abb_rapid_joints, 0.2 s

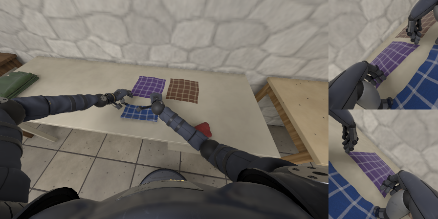R joints 26 2 -45 83 -19 -59 49, 610 24 848, 32 3 -95, 94 8 32, 41, tips 15 19 124, 21 74 126, 4 75 125, -13 75 121, -28 77 109. L joints 81 42 -123 78 138 6 -44, 648 202 850, 25 -16 -95, -80 52 -30, 44, tips 15 -17 124, 21 -76 126, 4 -76 126, -13 -77 121, -28 -79 109. Torso joints 753. Base. Head -5 55. Camera 122 -6 1453, 57 -5 -82, -9 -100 0
T_ROB_R: MoveAbsJ [26.3,1.7,-45.4,82.7,-19.1,-58.9,48.6], vmax, fine, tool0;
T_ROB_R: g_MoveTo 40.7;
T_ROB_R: Set_thumb [15.1,18.8,124.5];
T_ROB_R: Set_index [21.0,74.3,125.5];
T_ROB_R: Set_middle [4.1,74.7,125.4];
T_ROB_R: Set_ring [-12.7,75.2,121.5];
T_ROB_R: Set_little [-27.9,76.9,109.5];
T_ROB_L: MoveAbsJ [80.7,41.9,-122.6,78.2,137.7,5.6,-44.0], vmax, fine, tool0;
T_ROB_L: g_MoveTo 43.6;
T_ROB_L: Set_thumb [15.0,-17.5,124.2];
T_ROB_L: Set_index [21.0,-76.0,125.5];
T_ROB_L: Set_middle [3.6,-76.3,125.5];
T_ROB_L: Set_ring [-12.6,-76.8,121.2];
T_ROB_L: Set_little [-27.8,-79.1,109.5];
Set_torso [752.7];
Set_base [0.0,0.0,0.0];
Set_head [-5.0,55.0];

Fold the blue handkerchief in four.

T_ROB_R: MoveAbsJ [26.5,2.1,-45.3,80.6,-20.5,-55.9,49.8], vmax, fine, tool0;
T_ROB_R: g_MoveTo 41.0;
T_ROB_R: Set_thumb [14.9,19.1,124.4];
T_ROB_R: Set_index [20.9,74.4,125.5];
T_ROB_R: Set_middle [4.1,75.0,125.3];
T_ROB_R: Set_ring [-12.6,75.5,121.4];
T_ROB_R: Set_little [-27.8,77.1,109.4];
T_ROB_L: MoveAbsJ [78.1,44.4,-115.4,77.2,132.7,-2.9,-46.3], vmax, fine, tool0;
T_ROB_L: g_MoveTo 50.5;
T_ROB_L: Set_thumb [15.0,-13.5,124.2];
T_ROB_L: Set_index [21.0,-80.0,125.5];
T_ROB_L: Set_middle [3.6,-78.7,125.5];
T_ROB_L: Set_ring [-12.6,-79.8,121.2];
T_ROB_L: Set_little [-27.8,-81.6,109.4];
